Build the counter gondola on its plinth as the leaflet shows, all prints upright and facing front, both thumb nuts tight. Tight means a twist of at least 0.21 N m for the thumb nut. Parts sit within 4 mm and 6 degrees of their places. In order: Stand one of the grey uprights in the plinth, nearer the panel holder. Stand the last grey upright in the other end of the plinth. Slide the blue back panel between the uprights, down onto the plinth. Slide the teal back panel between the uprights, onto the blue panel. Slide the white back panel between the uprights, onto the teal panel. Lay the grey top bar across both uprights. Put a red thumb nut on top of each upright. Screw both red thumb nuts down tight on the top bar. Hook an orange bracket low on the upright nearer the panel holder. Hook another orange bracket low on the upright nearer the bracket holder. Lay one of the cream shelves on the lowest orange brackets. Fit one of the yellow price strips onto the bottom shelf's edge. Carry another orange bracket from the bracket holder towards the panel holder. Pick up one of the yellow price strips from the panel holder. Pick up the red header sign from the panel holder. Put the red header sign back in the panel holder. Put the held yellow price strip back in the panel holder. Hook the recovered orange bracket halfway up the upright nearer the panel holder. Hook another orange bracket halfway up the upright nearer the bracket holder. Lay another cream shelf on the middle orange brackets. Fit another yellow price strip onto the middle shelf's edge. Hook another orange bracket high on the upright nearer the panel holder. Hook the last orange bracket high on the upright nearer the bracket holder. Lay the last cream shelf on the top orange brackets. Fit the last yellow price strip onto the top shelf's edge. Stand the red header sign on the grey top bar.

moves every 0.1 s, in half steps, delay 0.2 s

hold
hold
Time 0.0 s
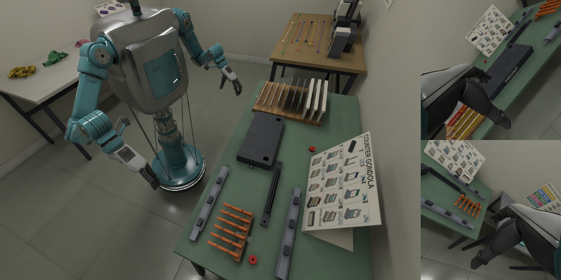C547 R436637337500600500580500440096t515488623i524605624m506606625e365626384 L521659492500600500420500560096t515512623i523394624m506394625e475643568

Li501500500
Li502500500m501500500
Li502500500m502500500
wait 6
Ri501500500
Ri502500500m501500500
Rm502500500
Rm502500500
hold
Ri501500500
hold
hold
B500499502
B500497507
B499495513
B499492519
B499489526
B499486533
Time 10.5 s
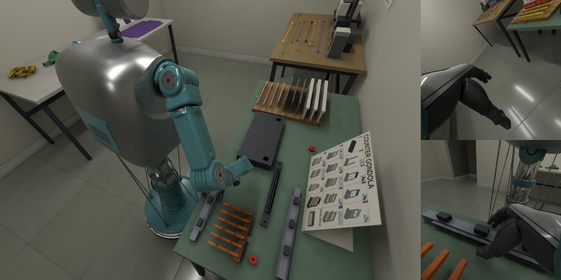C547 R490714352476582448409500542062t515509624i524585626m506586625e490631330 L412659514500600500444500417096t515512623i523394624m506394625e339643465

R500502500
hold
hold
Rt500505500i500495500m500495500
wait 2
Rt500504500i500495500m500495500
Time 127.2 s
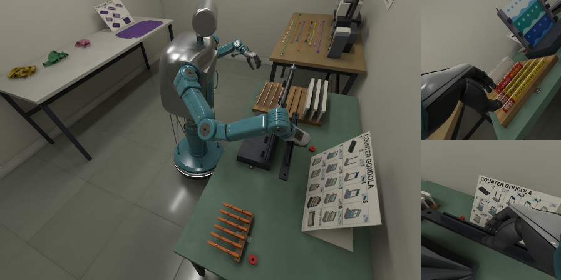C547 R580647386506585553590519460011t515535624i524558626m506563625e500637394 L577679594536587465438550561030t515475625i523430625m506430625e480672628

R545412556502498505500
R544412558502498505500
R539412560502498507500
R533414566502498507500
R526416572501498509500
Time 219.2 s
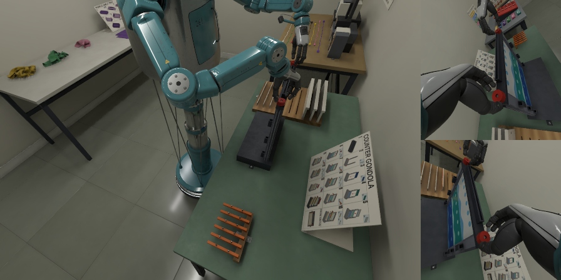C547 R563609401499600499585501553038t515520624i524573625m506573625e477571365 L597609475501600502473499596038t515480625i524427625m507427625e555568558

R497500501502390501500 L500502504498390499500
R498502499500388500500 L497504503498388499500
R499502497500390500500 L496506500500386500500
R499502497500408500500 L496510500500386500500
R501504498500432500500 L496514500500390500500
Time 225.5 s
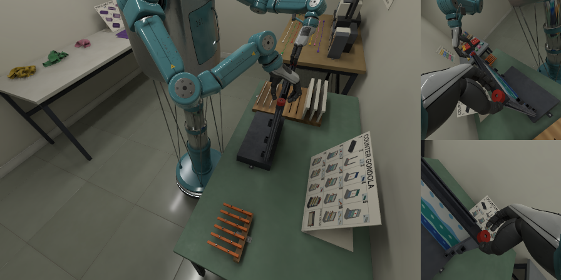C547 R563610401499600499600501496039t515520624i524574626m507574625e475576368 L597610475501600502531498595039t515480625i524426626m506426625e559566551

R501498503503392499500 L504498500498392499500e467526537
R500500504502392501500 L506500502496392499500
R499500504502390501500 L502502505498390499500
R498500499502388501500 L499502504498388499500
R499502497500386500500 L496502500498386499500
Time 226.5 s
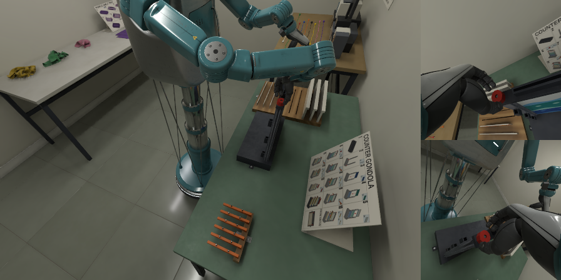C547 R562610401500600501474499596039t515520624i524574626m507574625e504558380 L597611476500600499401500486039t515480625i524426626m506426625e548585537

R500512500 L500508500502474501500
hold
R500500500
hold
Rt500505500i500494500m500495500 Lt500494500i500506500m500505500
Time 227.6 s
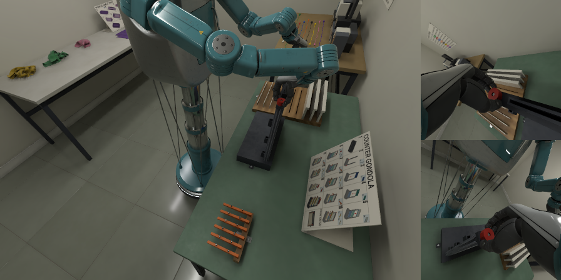C547 R562613401500600500467500594027t515525625i524566626m507567625e505558383 L597613476500600500411500454026t515475625i524433626m506433625e547586529

Rt502521494i498491497m499493497 Lt501481496i499507498m500504498
Rt503528491i498487495m499488495 Lt502476493i498511497m500507496
Lt502478494
R499498502500510500500i498486495m500487495 L500500500500510500500t502480494i498512497m500509497
R499496502500532500500 L497498501500532500500
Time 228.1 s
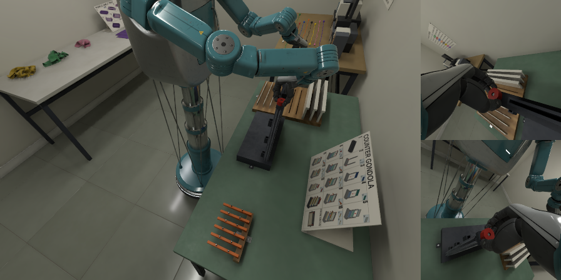C547 R562614401500600500467500594023t515528624i524565625m506566625e505558383 L597613476500600500411500454023t515473624i524434626m506435625e547586529

R499494504501560498500 L497498501500562500500
R500494504501586498500 L499496502500590500500e510480592
R500492504500604500500 L500496500500608500500t502477493i498513496m499509496
R502494505502610501500 L503494499499616502500t502475492i498514495m499511495
R503496503502610501500e422522462 L504494500499616502500t503472490i497516494m499512494
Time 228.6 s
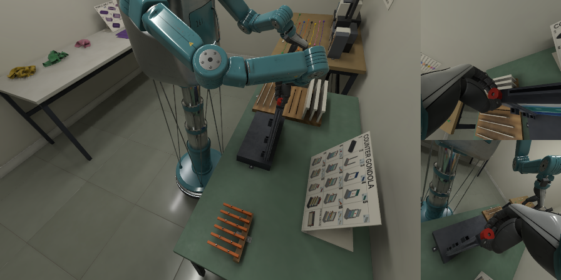C547 R562613401500600499517501599022t513527624i524564625m507566625e489567371 L597613476500600501400500505023t515473624i524435626m507435625e548582547

R504496500500608500500 L505492498499612502500i497515495m500512495
R503496497501606498500 L505492498497608501500
R501498498501602498500 L501496496497604501500t502472490e527452513
R498500499501596498500 L498498499497598501500
R498502499501580498500 L499500502497582501500
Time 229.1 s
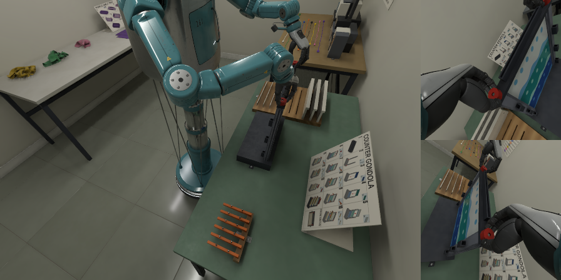C547 R563613401500600499592501540023t514527624i525564625m506566625e475573365 L598613475500600502453499588023t516473624i524435626m506435625e554569559

R496504499501562498500 L499502502497564501500
R496502499500536500500 L499502502500536500500
R498500499 Lt501475492i498514496m500510496
Lt501480494i498511497m500508497
Rt505526491i497487496 Lt501478493i498513496m500509496
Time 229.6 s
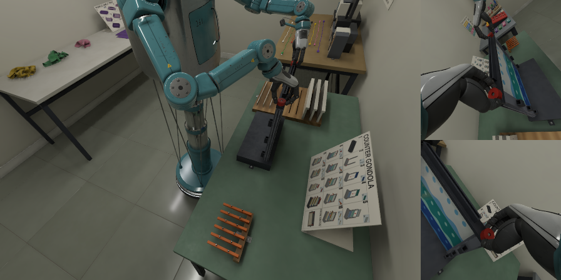C547 R562614401500600500599500486022t514527624i525564625m506566625e474578370 L597613476500600500508500600022t516473624i524435626m506435625e557567555

R500500500500502500500 L499502502500504500500t502474491i497515495m499511495
R500500500500516500500 L499502502500518500500t502473490i497516495m499512495
R500500500500532500500 L500500500502534501500
R500500500500538500500 L500502500502542501500
R500500500500536500500 L500502500500540500500
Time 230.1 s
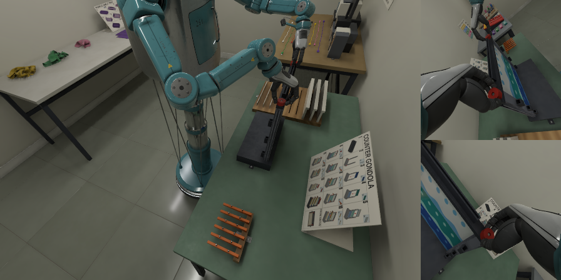C547 R562614401500600500597500475023t515527624i524565625m506566625e476580372 L597613476500600500520500598022t516472624i525435626m506435625e559567552

R500500500500524500500 L499502502500524500500
hold
L500502500503502499500
hold
Lt500473490
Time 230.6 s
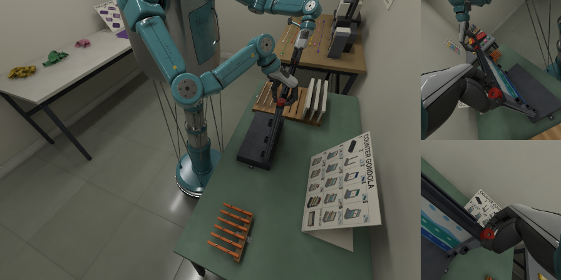C547 R562614401500600500591500458023t514527624i524564625m506566625e478582376 L597614476500600500538500592022t517472624i524435626m506435625e561566547

hold
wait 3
Lt499473490
hold
hold
R500500500500518500500 L499502502500518500500
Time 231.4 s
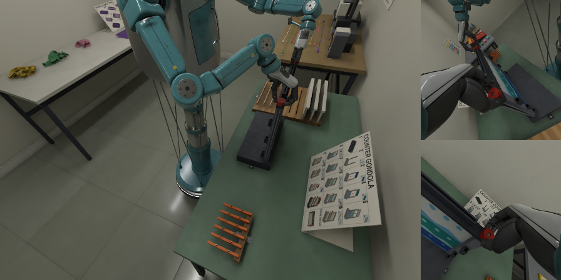C547 R562614401500600500591500458023t515527624i524564625m506566625e478582376 L597613476500600500538500592022t516472624i524435626m506435625e561566547

R500498500500534500500 L499500502500536500500
R501500498500542500500 L500502500502542501500
R503500499500540500500 L500502500503540499500
R501500498499524502500t507526491 L499502502503528499500t497474491i497517494
hold
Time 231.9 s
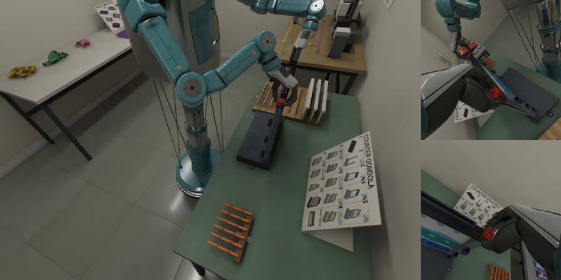C547 R563614401500600501577500436023t513527624i524564625m506566625e481584382 L598613476500600499561501579022t518472624i524434626m505436625e563564540

R501500498498502499500
Lt495475491i498519494
hold
R501500498500502500500 L498502499503504499500
R501500498500514500500 L498502499503514499500t494475491i497518494
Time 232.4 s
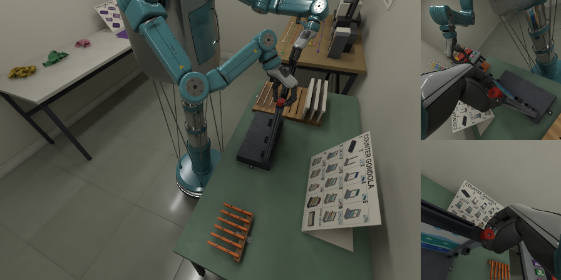C547 R563614401500600500574500433023t513527624i524564625m506566625e482584382 L598613476500600499564501577021t518471624i525434626m505436625e564563539

R501500498500524500500t509526491 L497502501503526499500
R501500498500528500500 L497502501503530499500
R501500498500528500500 L500502500503530497500
R501498498500520500500 L498502499505520498500t493475491
hold
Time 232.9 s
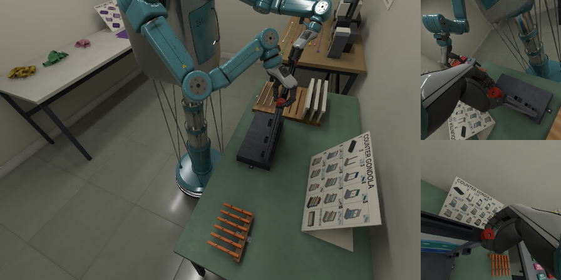C547 R563614401500600500559500420023t513527624i524564625m506566625e485585387 L598613476500600499578501562021t518471624i525434626m505436625e565562533

L499502502
Rt511527491
R500500500500502500500 L499502502503504499500t492475491
R501500498500512500500 L499502502503514499500
R501500498500522500500 L497502501503524499500
R501500498500526500500 L499502502503528497500
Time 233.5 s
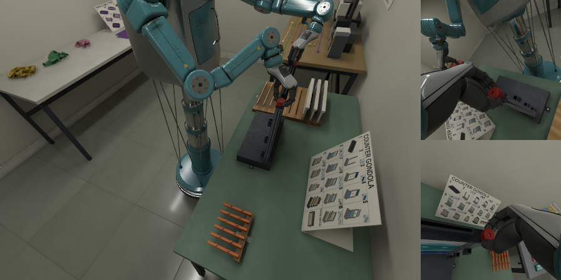C547 R563614401500600500556500417023t513527624i524563625m507566625e486585388 L597613476499600499581501559022t518471624i525434626m505436625e565561531

R501500498500524500500 L500502500503528497500t491475490m502511494
R498500499498516499500t512527490 L499502502503520499500
hold
hold
hold
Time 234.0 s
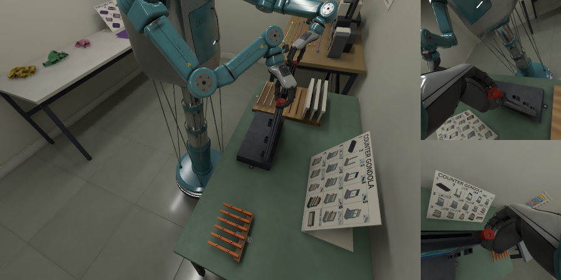C547 R563614401501600500543500410023t513527624i524564625m507566625e488586392 L597614476500600500590500544022t516472624i525435626m506435625e566559525

Rt506514496i498493498m499493497 Lt496487496i498508498m500506498
Rt499500500i500499500m500499500 Lt501500500i500499500m500501500
Rt499499500i500501500m500501500 Lt501501500m500499500
R500500500t500499500i500502500m500502500 Lt500501500i500499500m500499500
Rt501499500i500503500m500503500 Lt499502500i500499500m500498500
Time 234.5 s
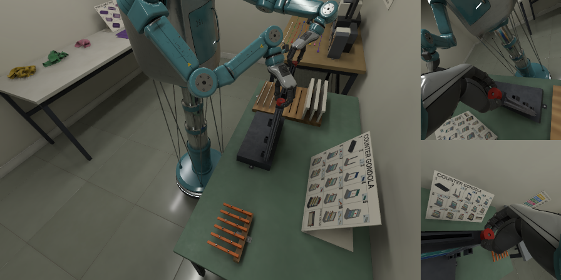C547 R563614401501600500543499410025t513525624i524564625m506566625e488586392 L597614476500600500590500544025t516473624i525433626m506434625e566559525

Rt501498500i500503500m500503500 Lt499503500i500498500m500497500
Rt501494500i500508500m500506500 Lt499507500i499493499m500492500
Rt501496500i499506500m500504500 Lt499505500i499494499m501492500
Rt501498500 Li499497500m501492500
Rt501500500
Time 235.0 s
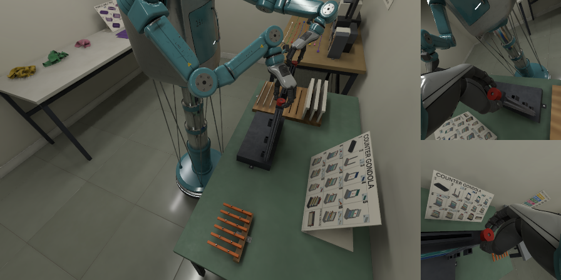C547 R563614401500600500542499409037t514520624i524572626m506573625e489586392 L597614476500600500590500543038t515479624i524427625m506427625e566559525

R500500500502498501500 L501494498m500497500
R500498500502492501500 L500484500
R500498500500486500500 L498480499500488500500m500503501
R500500500500480500500 L498484499500466500500m500505501
R500500500500476500500e488496476 L498490499500440500500m500504500e492518572
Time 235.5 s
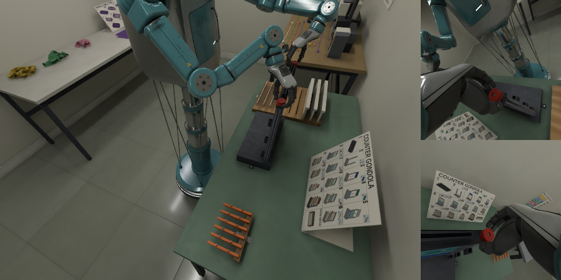C547 R563613401500600500547500412038t515520624i524573626m506573625e488585391 L597611476500600500589499546041t515480624i524427626m507422625e566558527

R500500500500476500500 L498494499500414500500e483524596
R500498500500476500500 L499496497498396499500
R499500502500476500500 L500498496498390499500
R500500500500476500500 L501498496498392499500
R500500500500476500500 L503498497498394499500
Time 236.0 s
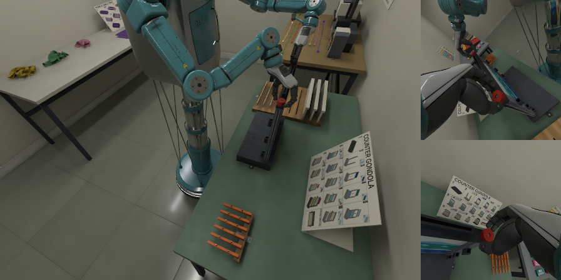C547 R563613401500600500567500426038t515520624i524573626m506573625e484585385 L597610475500600502520498598039t515480624i524427626m507426625e561564550

R501500498500476500500 L504498500496396499500e469520548
R500500500500476500500 L504500501496394499500e467534524
R500500500500476500500 L503500503498392499500
R500500500500474500500 L501500503498392499500
R499502497500474500500 L499502502498390499500
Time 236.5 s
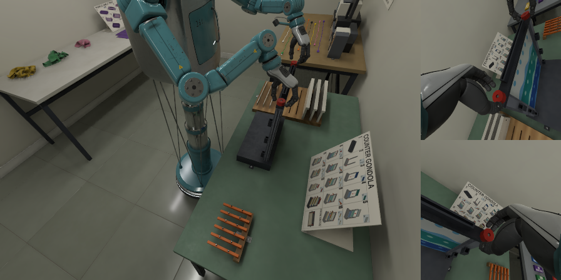C547 R563613401500600499581500441038t515520624i524573626m506573625e481584380 L598609476500600501438499578039t515480624i524427626m507426625e553571559

R501500498502476501500 L496504500501390498500
R500500500502478501500 L494508500501390498500
R500500500501482498500 L496512499500390500500
R500500500501490498500 L498516499502400501500
R500500500500496500500 L500516500504422500500
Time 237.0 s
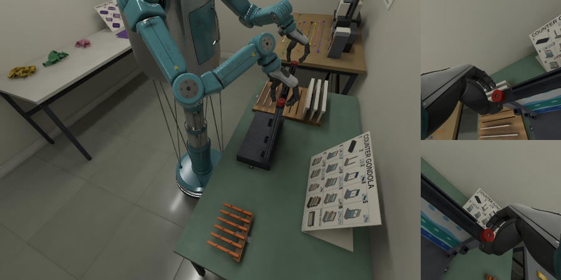C547 R562613401500600500591500459038t515520624i524573626m506573625e478582376 L597611476500600499401500489039t515480624i524427626m507426625e549583541

L500516500504448500500
L500510500502476501500
hold
hold
Rt501502500i500497500m500498500 Lt500498500i500504500m500502500
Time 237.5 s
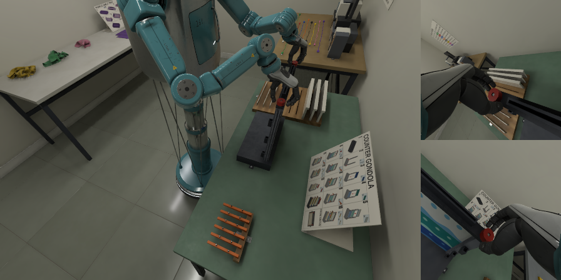C547 R562613401500600500592500461038t515520624i524573626m506573625e477582376 L597613476501600500413501451039t515480624i524427626m507426625e548585529

Rt501505500i500495500m500495500 Lt500495500i500506500m500505500
Ri500495500 Lt500495500i500506500
Rt500504500i500494500m500495500 Lt500495500i500507500m500505500
Rt500504500i500494500m500495500 Lt500495500i500502500m500505500
Ri500494500m500495500 Lt501494500m500505500
Ri500498499m500499499 Lt501500500m500505500
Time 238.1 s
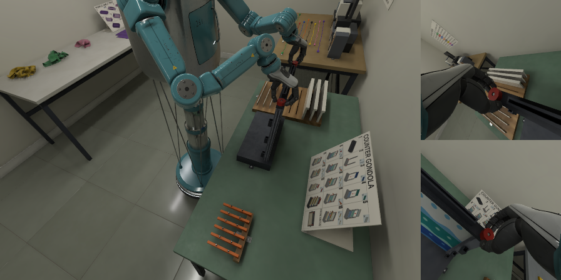C547 R562613401500600500592500461028t515524624i524567626m506567625e477582376 L597613476500600500413501451028t515476625i524434626m507432625e548585529

Rt501514496i499494497m500495497 Lt501490497i499508498m500503498
Rt502524492i498489496m499490495 Lt502480494i498512496m499508496
Rt502526491i498487496m499488495 Lt502479494i498512497
R500498500500502500500t502525491i498486496m500487495
R500498500500516500500 L500500500500516500500
R500500500500534500500 L500500500500534500500
R500500500500544500500e523508528 L499502502500544500500t502479494i499512496m500508497e507492550
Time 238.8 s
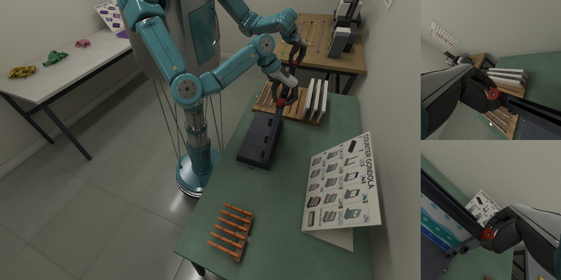C547 R562613401500600500589500454023t514527624i524564625m507566625e478583377 L597614476500600500409501458023t516473624i524435626m506435625e548585530

R500500500500544500500 L499502502500544500500t500477493i499514496m500509497
R499500497500530500500t508525492 L500502500500530500500t498474491i498515495m500510496
R499500497 Lt495473490i498515495
Rt512525492i497489496m498486495 L501500498500504500500
Rt513526491 Lt493473491
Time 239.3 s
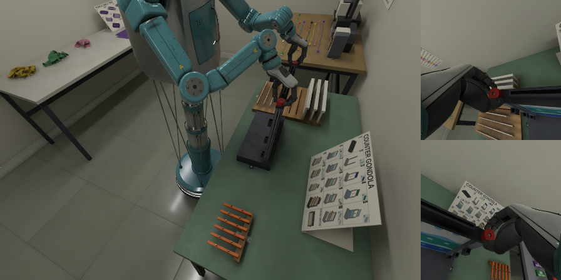C547 R563614401501600500574500433022t509527623i525563625m508567625e482584382 L597614476501600500402501482022t521473624i524435626m506437624e549584539

hold
Rt514526491i497488496 Lt492473491
L501502498500506500500
L501502498500512500500t491473490
Rt515526491 L500502500500516500500
L500500500500516500500
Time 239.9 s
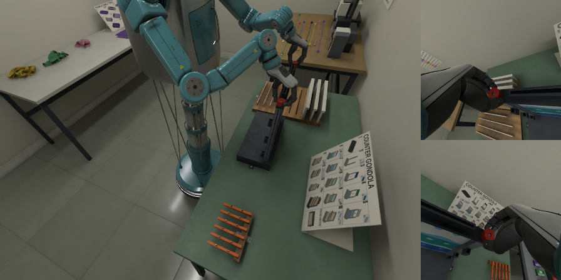C547 R563613401501600500575500433022t510528623i525563625m506566625e482584382 L597614476501600500401501485022t520473624i524435626m505437624e549583540

Lt490473490
L500502500500506500500
Rt516527491 Lt488473490m501508497
hold
Rt511522494i497489497m499489496 Lt493478493i498512497m501507498
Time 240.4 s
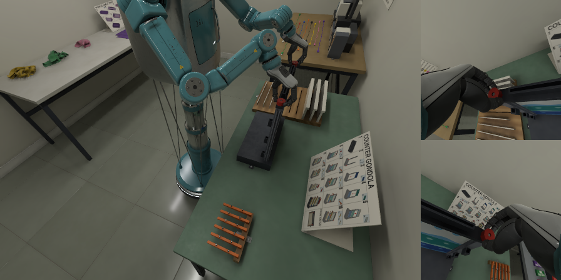C547 R563613401500600500575500434022t511527624i525563625m506566625e482584382 L597614476500600500400500491022t521473624i524435626m505437624e549583542

Rt504508498i499496499m500496499 Lt495492498i499505499m500503499
Rt499500500i500500499m500501500 Lt500501500i500499500m499500500
Rt500499500i500501500m500501500 Lm499499500
Rt500498500i500502500m500502500 Lt499501500i500498500m500498500
R500500500500502500500t501498500i500502500m500502500 Lt499502500i500498500m500497500
